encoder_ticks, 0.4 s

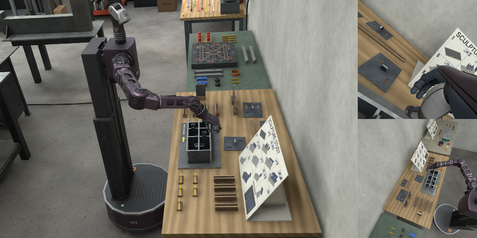R joints 79 67 -94 88 63 -44 38, 559 -366 157, 0 1 -100, 100 -7 0, 20, tips 13 23 104, 20 55 105, 5 55 105, -9 34 55, -18 33 50. Torso joints 774. Base. Camera 591 -1867 1246, -11 82 -56, 99 9 -7
2944,2812,980,3053,2770,1551,2482,20,13,23,104,20,55,105,5,55,105,-9,34,55,-18,33,50,774,0,0,2048

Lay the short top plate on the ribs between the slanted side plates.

2945,2816,980,3063,2764,1548,2489,19,12,23,104,20,55,105,5,55,105,-9,34,55,-17,33,49,774,16,-10,2083
